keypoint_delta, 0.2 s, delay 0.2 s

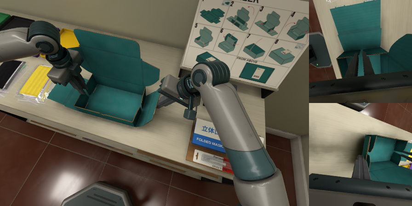R 18 513 244, -45 88 13, -85 -47 24, 0. L -312 549 335, -1 100 -4, 27 4 96, 15. Base. Camera 629, 0 90 44, 100 0 0

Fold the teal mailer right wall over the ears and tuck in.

R422496522527511493517511496 L500513500500500504497500495 B500500500
